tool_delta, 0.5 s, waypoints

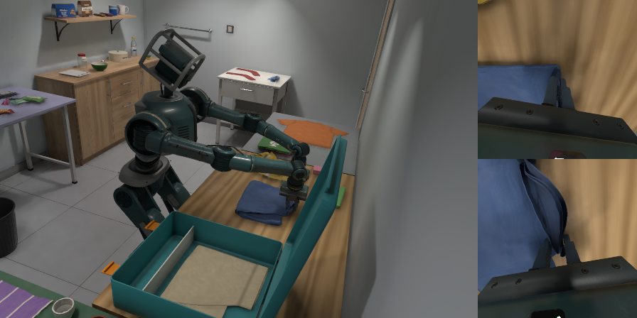R 299 827 1241, 6 98 20, 96 0 -29, 24. L 327 828 1380, -1 100 0, 85 0 -53, 6. Base. Camera 1646, 4 45 89, 100 -9 0

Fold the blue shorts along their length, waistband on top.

R501517500491499498522 L504516499490502499540
